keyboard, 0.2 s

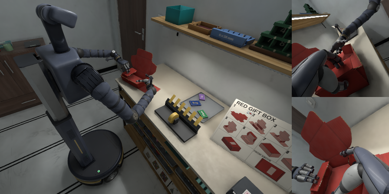R -14 719 1056, -76 11 64, 65 9 75, 96, tips 13 -30 114, 24 105 124, 10 107 125, -10 40 66, -19 34 61. L -171 730 1163, 36 88 -31, -67 47 58, 43, tips 14 -17 124, 24 -75 125, 7 -74 125, -10 -41 65, -22 -40 59. Base. Camera 807, 2 67 74, 100 -2 0

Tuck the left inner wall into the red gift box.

R> a6 f2 s4 x1 L> x1
